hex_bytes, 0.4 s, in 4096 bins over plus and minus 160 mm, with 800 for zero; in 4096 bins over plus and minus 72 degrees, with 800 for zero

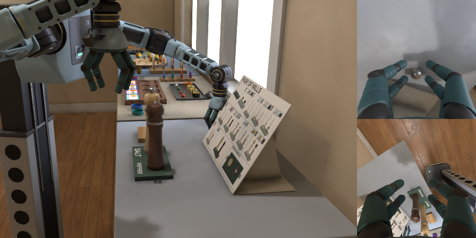R -160 200 874, 0 100 0, -95 0 32, 48, tips 18 -32 131, 19 32 131, -19 32 131, -19 -32 131. L 168 506 1459, -1 100 0, 85 0 52, 36, tips 18 26 131, 19 -26 131, -19 -26 131, -19 26 131. Base. Camera 542, 0 31 95, 100 -1 0

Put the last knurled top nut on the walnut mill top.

80080080080080080091E8008008008008008008008008008008008008047FC8B0800800800AE6800800800800800800800800800800800800800800800
